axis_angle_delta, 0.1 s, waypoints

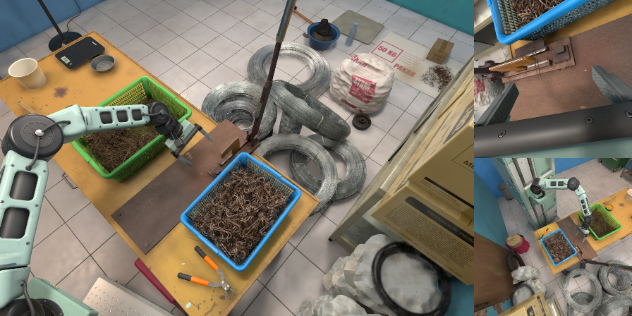R 864 -140 122, 14 -56 -82, -90 28 -34, 110. Camera 432 -508 996, 46 23 -86, 43 -90 -1

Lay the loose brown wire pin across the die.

position: -1.1 0.6 0.9; rotation: -0.76 0.23 -0.61 1.0; gripper: 11.0
